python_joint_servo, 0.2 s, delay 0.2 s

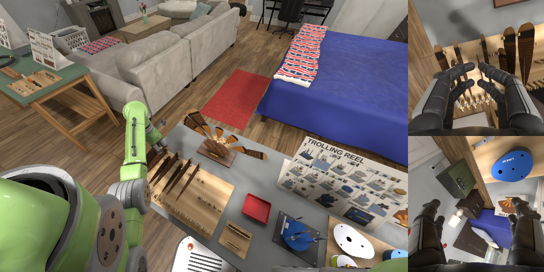R joints 80 -5 59 73 147 106 14, 179 -760 276, 11 -63 -77, 63 64 -44, 126, tips 18 -74 147, 18 74 147, -18 74 147, -18 -74 147. L joints 22 -18 86 37 58 -133 87, 482 319 153, 5 -15 -99, -54 -84 10, 5, tips 19 11 146, 18 -10 146, -18 -10 146, -18 10 146. Torso joints 820. Base. Head 12 52. Camera 105 14 804, 60 13 -79, 21 -98 0
right.servo_j([1.399, -0.082, 1.031, 1.271, 2.564, 1.843, 0.240])
right.gripper.move(0.126)
right.move_thumb(0.018, -0.074, 0.147)
right.move_index(0.018, 0.074, 0.147)
right.move_middle(-0.018, 0.074, 0.147)
right.move_ring(-0.018, -0.074, 0.147)
left.servo_j([0.388, -0.319, 1.500, 0.643, 1.012, -2.316, 1.511])
left.gripper.move(0.005)
left.move_thumb(0.019, 0.011, 0.146)
left.move_index(0.018, -0.010, 0.146)
left.move_middle(-0.018, -0.010, 0.146)
left.move_ring(-0.018, 0.010, 0.146)
torso.move(0.820)
base.move(0.000, 0.000, 0.000)
head.move(0.208, 0.906)

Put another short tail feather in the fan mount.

right.servo_j([1.398, -0.082, 1.031, 1.271, 2.562, 1.842, 0.241])
left.servo_j([0.492, -0.349, 1.421, 0.727, 0.850, -2.163, 1.496])
left.gripper.move(0.007)
left.move_thumb(0.019, 0.012, 0.147)
left.move_index(0.018, -0.012, 0.147)
left.move_middle(-0.018, -0.012, 0.147)
left.move_ring(-0.018, 0.011, 0.146)
head.move(0.207, 0.906)
